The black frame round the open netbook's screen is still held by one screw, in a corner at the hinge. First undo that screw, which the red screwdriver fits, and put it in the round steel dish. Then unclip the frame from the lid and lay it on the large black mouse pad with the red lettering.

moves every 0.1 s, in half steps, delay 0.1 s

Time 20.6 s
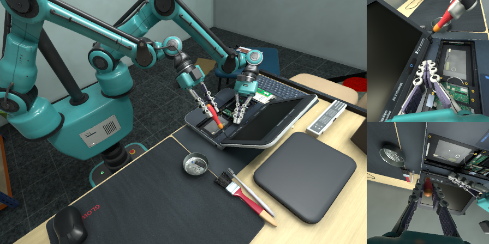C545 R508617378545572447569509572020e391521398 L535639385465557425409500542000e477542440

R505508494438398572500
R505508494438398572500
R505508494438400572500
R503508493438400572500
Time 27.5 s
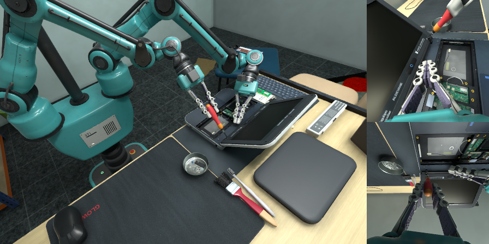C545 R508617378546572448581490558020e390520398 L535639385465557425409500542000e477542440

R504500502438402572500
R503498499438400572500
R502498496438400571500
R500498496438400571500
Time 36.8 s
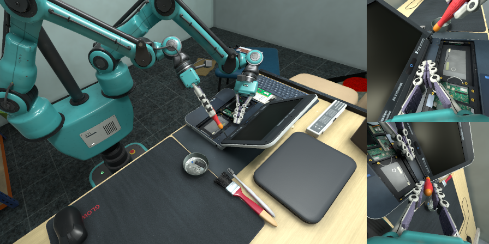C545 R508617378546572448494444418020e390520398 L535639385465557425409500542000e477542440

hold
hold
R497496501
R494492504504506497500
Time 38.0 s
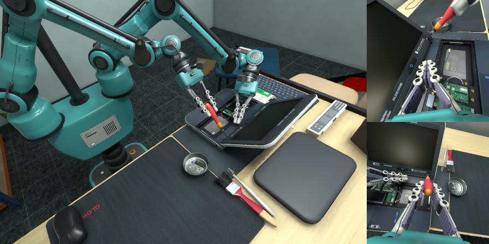C545 R507616379546572448418511443020e389519398 L535639385465557425409500542000e477542440

R499494502566604425500
R499494502566604425500
R499494502566604425500
R499494502568604426500
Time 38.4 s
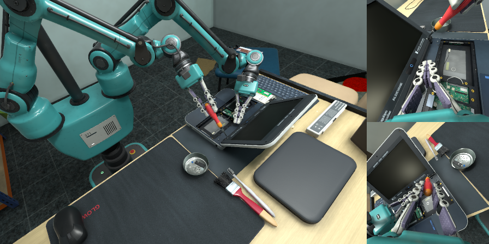C545 R507616379545572448419558509020e389519398 L535639385465557425409500542000e477542440

R499494502568604426500
R498494499568604426500
R499494497566606425500
R499494497566606425500
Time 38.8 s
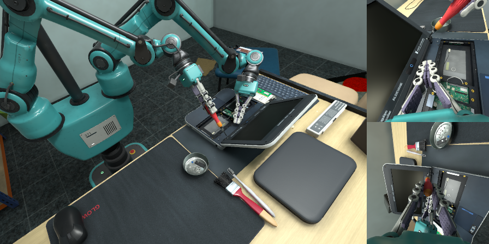C545 R507616379545572448472567569020e389519398 L535639385465557425409500542000e477542440

R499496497566606425500
R498496499566604425500
R496496498566604425500
R496494498567604423500
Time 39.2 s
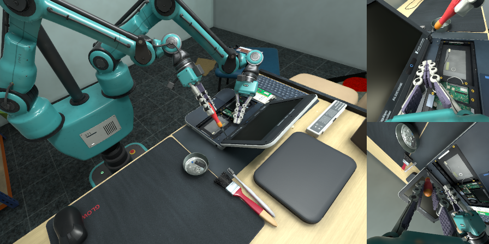C545 R507615379545572448544533584020e389519398 L535639385465557425409500542000e477542440

R497494496569604424500
R497496496568604426500
R496496498568604426500
R496496498563600430500
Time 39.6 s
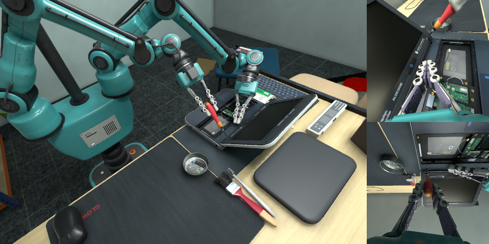C545 R507615378546572448587477544020e388519398 L535639385465557425409500542000e477542440

R496496498546572449500
R496496498524540472500
hold
hold
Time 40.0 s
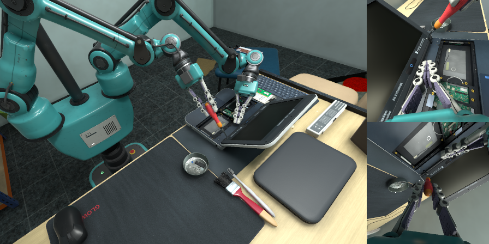C545 R507615378545572448585447501020e388519397 L535639385465557425409500542000e477542440

R497498501501502498500
hold
hold
hold
R504504497
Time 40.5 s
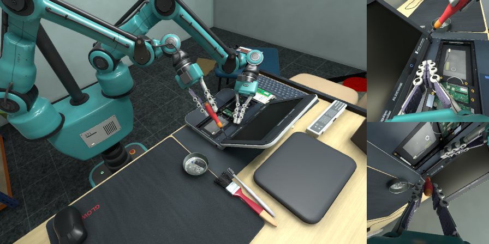C545 R507615378545572448584446499020e388519398 L535639385465557425409500542000e477542440

R508510497499498502500
R508510497496492505500
R504504500490486511500
R503500499487480514500
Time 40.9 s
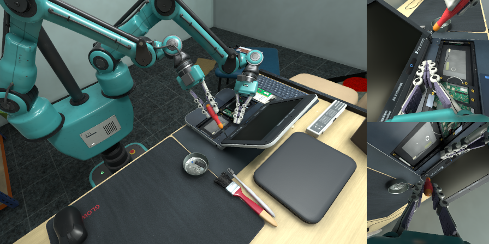C545 R508616378545572448585447501020e390520398 L535639385465557425409500542000e477542440

R504498495486476516500
R501498494486476516500
R499500493483472518500
R497502496470452532500
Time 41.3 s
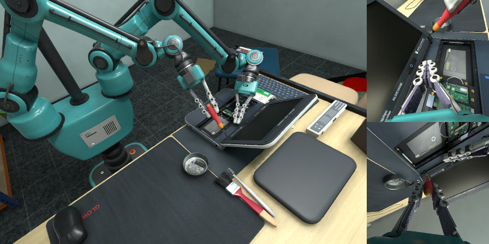C545 R508616378545572448588455513020e390520398 L535639385465557425409500542000e477542440

R496504498455428550500
R499504502444412564500
R501504503438404571500
R504502502438402572500
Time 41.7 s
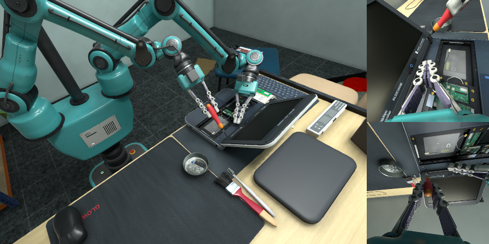C545 R508617378546572448584484552020e390520398 L535639385465557425409500542000e477542440

R505498503438400571500
R504498500438400571500
R504498497438400571500
R500498496437398570500
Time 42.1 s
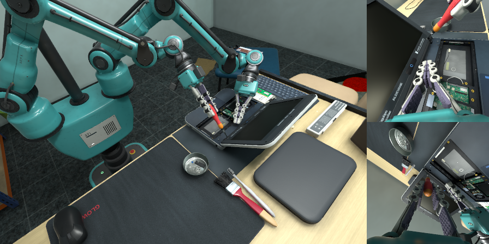C545 R508617378544572447540537584020e391521398 L535639385465557425409500542000e477542440

R497500496437398570500
R495502497437398570500
R496502498437400570500
R498502499437400570500
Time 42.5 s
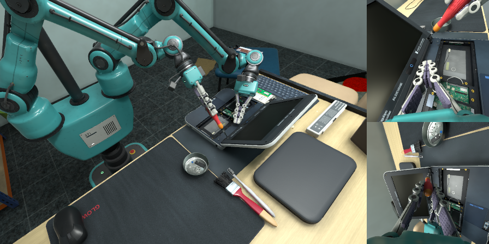C545 R508617378545572448471567568020e390520398 L535639385465557425409500542000e477542440

R498502499437400570500
R498502499438400572500
R499500497438400572500
R499500497438400572500
